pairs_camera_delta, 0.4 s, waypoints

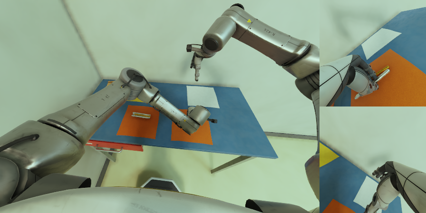R 190 -189 584, 0 64 77, 11 -76 64, 104, tips 9 -10 133, 25 112 135, 6 113 135, -11 113 131. L 219 92 728, 0 65 76, -14 75 -64, 6, tips 17 -40 134, 25 -62 135, 6 -61 136, -11 -60 131. Base. Head 6 50. Camera 794, 0 -64 -77

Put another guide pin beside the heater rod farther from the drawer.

R: position x=-1 y=+0 z=+0 rotation rx=+0.1 ry=+0.0 rz=+0.0 | L: position x=+7 y=+14 z=+14 rotation rx=+0.2 ry=+0.2 rz=-0.1 grip=-6 thumb thumb_x=+0 thumb_y=-27 thumb_z=-11 index index_x=-2 index_y=+14 index_z=-6 middle middle_x=-1 middle_y=+12 middle_z=-6 ring ring_x=+0 ring_y=+1 ring_z=+0 | base forward=+0 left=+0 turn_left=+0.0 | head pan=+0.1 tilt=+0.0
